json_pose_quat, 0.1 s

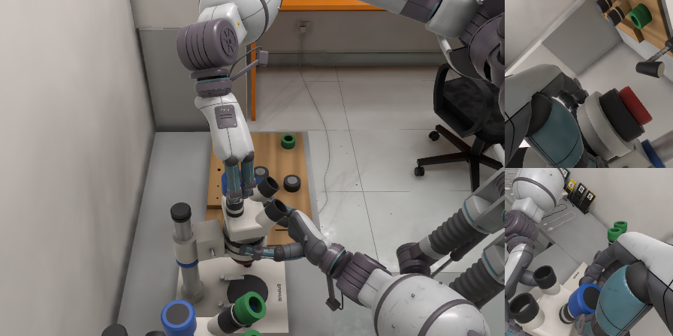R 647 219 1219, 2 0 -100, -23 97 -1, 40, tips 20 25 153, 34 86 154, 8 86 153. L 621 214 1066, 99 -3 10, 3 100 0, 81, tips 21 -7 153, 34 -109 155, 9 -109 154. Base. Camera 618 868 1893, 0 -71 -70, -100 1 0
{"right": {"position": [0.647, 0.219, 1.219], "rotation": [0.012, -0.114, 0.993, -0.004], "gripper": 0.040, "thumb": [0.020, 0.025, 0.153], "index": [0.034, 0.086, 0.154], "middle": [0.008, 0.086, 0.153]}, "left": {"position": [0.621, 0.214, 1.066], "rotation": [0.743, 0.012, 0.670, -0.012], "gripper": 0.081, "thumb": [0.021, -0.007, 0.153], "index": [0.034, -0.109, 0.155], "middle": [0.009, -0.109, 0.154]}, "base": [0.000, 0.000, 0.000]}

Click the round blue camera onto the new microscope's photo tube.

{"right": {"position": [0.648, 0.219, 1.202], "rotation": [0.009, -0.116, 0.993, -0.008], "gripper": 0.026, "thumb": [0.024, 0.055, 0.146], "index": [0.032, 0.072, 0.151], "middle": [0.008, 0.072, 0.149]}, "left": {"rotation": [0.742, 0.011, 0.670, -0.014], "gripper": 0.067, "thumb": [0.023, -0.035, 0.151], "index": [0.033, -0.096, 0.155], "middle": [0.009, -0.096, 0.153]}}
